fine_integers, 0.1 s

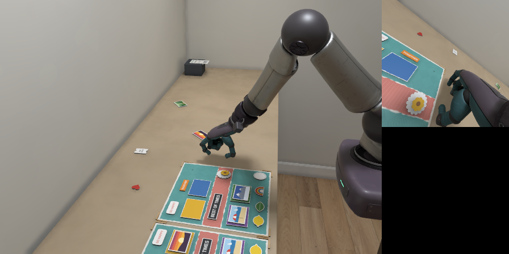R 517 -116 821, 0 -1 -100, 99 -14 0, 33, tips 15 14 109, 15 80 110, 6 44 74, -10 40 66, -21 39 59. Base. Camera 365 884 1439, 21 -87 -45, -97 -23 -2
51676,-11648,82054,23661,20562,-37,3289,1545,1408,10884,1537,8011,11001,647,4382,7390,-963,4000,6572,-2126,3862,5942,0,0,0

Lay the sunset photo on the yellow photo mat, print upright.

55231,-19529,82673,19706,24489,-2,3300,1525,1401,10890,1531,8029,11004,648,4380,7360,-968,4037,6569,-2083,3885,5886,0,-16,0
